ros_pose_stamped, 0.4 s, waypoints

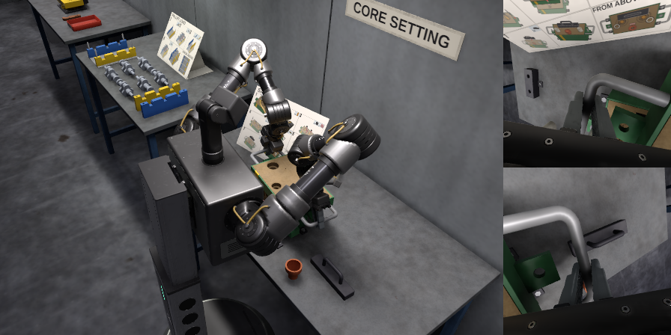R 369 -161 167, -1 -41 -91, 0 -91 41, 14. L 406 289 168, -1 41 -91, -1 -91 -41, 14. Base. Camera -285 -972 1269, 34 69 -64, 89 -45 -1
right_pose: {position: {x: 0.3690, y: -0.1605, z: 0.1668}, orientation: {x: 0.977, y: 0.000, z: -0.005, w: 0.211}}
right_gripper: {position: 0.0136}
left_pose: {position: {x: 0.4063, y: 0.2891, z: 0.1676}, orientation: {x: -0.978, y: 0.004, z: 0.004, w: 0.210}}
left_gripper: {position: 0.0136}
base: {forward: 0.0000, left: 0.0000, turn_left: 0.000}

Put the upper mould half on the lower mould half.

right_pose: {position: {x: 0.3613, y: -0.1617, z: 0.1762}, orientation: {x: 0.976, y: -0.001, z: 0.001, w: 0.218}}
right_gripper: {position: 0.0001}
left_pose: {position: {x: 0.3981, y: 0.2964, z: 0.1765}, orientation: {x: -0.977, y: 0.001, z: -0.002, w: 0.215}}
left_gripper: {position: 0.0002}
base: {forward: -0.0570, left: -0.0039, turn_left: 0.143}
